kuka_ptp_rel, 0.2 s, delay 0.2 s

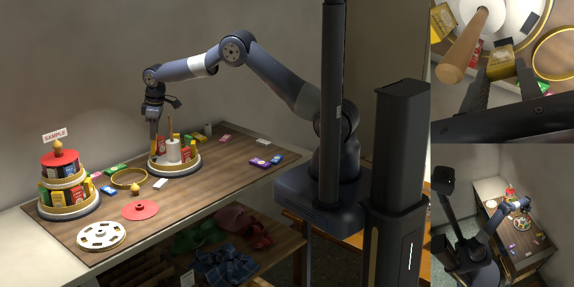R joints -27 62 43 0 65 -25, 651 302 141, 15 8 -99, -78 62 -7, 35. Torso joints 588. Base. Camera -925 1080 890, 76 -50 -42, -57 -82 -6

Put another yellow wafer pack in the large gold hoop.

PTP_REL {A1 -0.14, A2 0.99, A3 -0.69, A4 -0.46, A5 0.13, A6 0.27}
GRIP(30.2)
